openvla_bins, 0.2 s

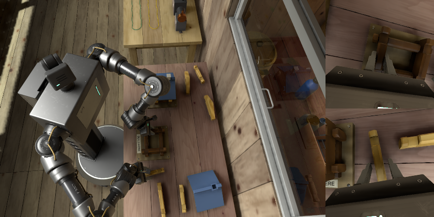R -83 381 1379, 49 27 83, 25 87 -43, 47. L -64 140 1467, 41 38 83, 8 89 -44, 22. Base. Camera 1428, 1 -44 -90

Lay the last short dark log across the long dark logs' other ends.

128 128 128 128 128 128 16 128 128 128 128 129 128 108 128 128 128
